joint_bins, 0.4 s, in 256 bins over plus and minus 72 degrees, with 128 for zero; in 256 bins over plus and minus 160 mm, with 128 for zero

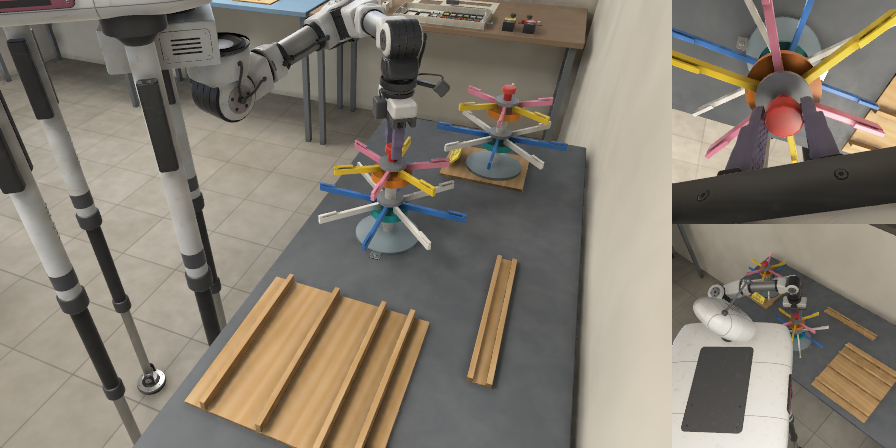R joints -33 102 72 124 70 97 -90, 558 -193 1027, 0 0 -100, -7 -100 0, 31. Torso joints 627. Base. Camera 206 -1047 1538, 20 77 -61, 97 -26 -1

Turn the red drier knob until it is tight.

128 128 128 128 128 128 210 0 128 128 128 128
